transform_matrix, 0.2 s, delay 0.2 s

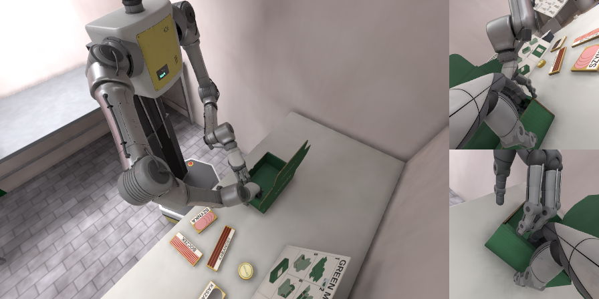R 571 -225 837, 11 -3 -99, 32 95 0, 37, tips 14 25 134, 24 79 135, 7 77 135, -11 78 131. L 497 -162 887, 32 -14 -94, -60 74 -31, 71, tips 12 -8 134, 24 -96 135, 7 -94 136, -11 -94 131. Base. Camera 655 -650 1723, -27 58 -77, 93 37 -5
right matrix: -0.941 0.322 0.105 0.571 0.320 0.947 -0.034 -0.225 -0.110 0.002 -0.994 0.837; gripper: 0.037; thumb: 0.014 0.025 0.134; index: 0.024 0.079 0.135; middle: 0.007 0.077 0.135; ring: -0.011 0.078 0.131
left matrix: -0.737 -0.597 0.317 0.497 -0.659 0.740 -0.137 -0.162 -0.153 -0.310 -0.938 0.887; gripper: 0.071; thumb: 0.012 -0.008 0.134; index: 0.024 -0.096 0.135; middle: 0.007 -0.094 0.136; ring: -0.011 -0.094 0.131
base: 0.000 0.000 0.000

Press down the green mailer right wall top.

right matrix: -0.941 0.321 0.105 0.572 0.319 0.947 -0.035 -0.225 -0.111 0.001 -0.994 0.835; thumb: 0.015 0.025 0.134; middle: 0.006 0.078 0.135; ring: -0.012 0.078 0.131
left matrix: -0.737 -0.615 0.280 0.498 -0.656 0.751 -0.073 -0.156 -0.166 -0.238 -0.957 0.862; gripper: 0.057; index: 0.025 -0.074 0.134; ring: -0.011 -0.096 0.132
